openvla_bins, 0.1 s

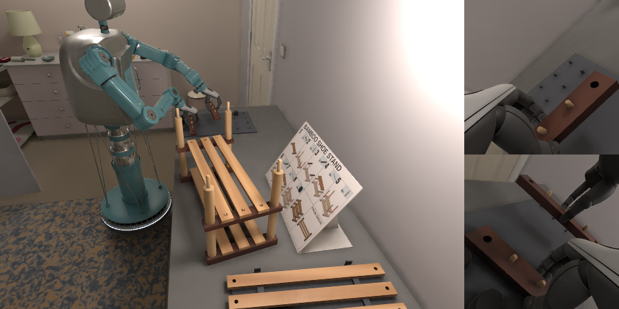R -241 -187 1620, -1 83 55, 98 -11 18, 32, tips 15 23 124, 21 69 125, 4 70 125. L -115 -279 1636, 0 83 56, -97 14 -22, 32, tips 16 -23 124, 21 -70 125, 4 -70 125. Base. Camera 767, 0 -83 -55

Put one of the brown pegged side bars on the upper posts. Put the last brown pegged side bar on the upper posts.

128 128 128 128 128 128 47 128 128 128 128 128 128 128 128 128 124 117 125 128 137 134 46 128 128 128 128 128 128 128 128 128 128 128 128
